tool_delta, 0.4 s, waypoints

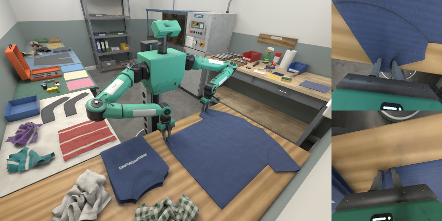R 28 720 711, 9 98 -14, 82 1 57, 28. L 357 721 1052, 0 100 1, -83 0 -56, 31. Base. Camera 1555, 2 58 82, 100 -3 0

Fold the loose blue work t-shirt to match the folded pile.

R501508503499501501486 L500499502500501499485 B500500500
